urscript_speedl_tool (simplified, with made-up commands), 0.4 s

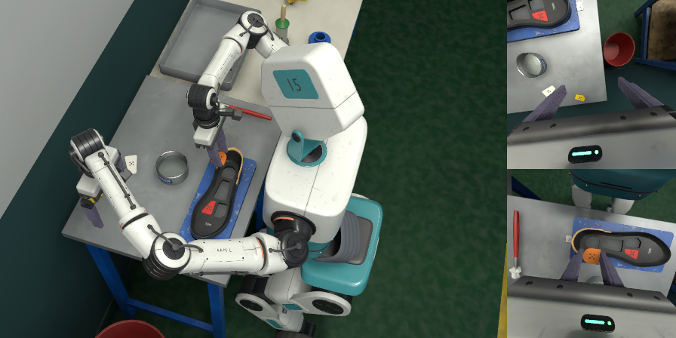R -61 1432 915, 16 98 -6, -30 0 -95, 40. L -338 1339 714, 0 100 0, -31 0 -95, 128. Base. Camera 1530, 2 85 52, 100 -3 0

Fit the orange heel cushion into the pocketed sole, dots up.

right: speedl(in_tool([0.050, 0.002, 0.062, 0.08, 0.08, 0.00]), a=5)
right: rq_move(199)
left: speedl(in_tool([0.000, 0.000, 0.000, 0.00, 0.00, 0.00]), a=5)
left: rq_move(0)
set_base([0.000, 0.000, 0.000])
